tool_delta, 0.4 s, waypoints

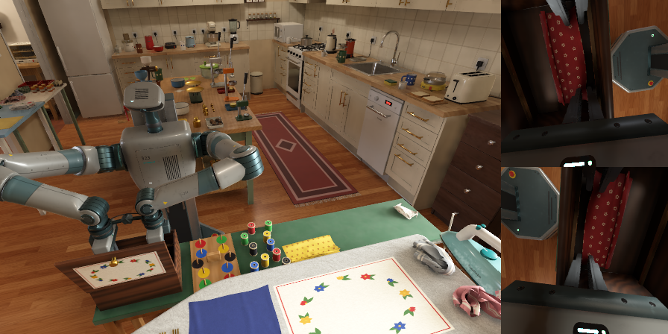R -495 805 629, 0 100 0, 24 0 -97, 16. L -342 805 667, -1 100 0, -25 0 97, 14. Base. Camera 1633, -2 54 84, 100 3 0

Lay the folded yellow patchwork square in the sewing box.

R500502477500500500499 L500497477500500500508 B500500500
